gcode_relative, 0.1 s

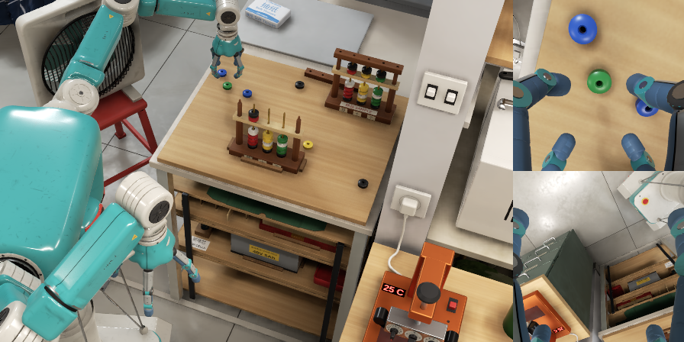R 349 -296 1197, 0 0 -100, 0 100 0, 126, tips 0 -73 123, 72 0 123, 0 72 123, -72 0 123. L 396 654 840, -1 0 -100, 65 76 0, 62, tips 0 37 123, 37 0 123, 0 -38 123, -37 0 123. Base. Camera 543 -1028 2349, -2 65 -76, 100 6 3

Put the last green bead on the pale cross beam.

T2 G91 G1 X0.3 Y0.2 Z-4.7 A0.0 B0.0 C0.3 S60.4
T2 M100 (thumb) 0.0 -1.7 0.1
T2 M100 (index) -2.1 0.0 0.6
T2 M100 (middle) 0.0 1.9 0.1
T2 M100 (ring) 1.2 0.0 0.6
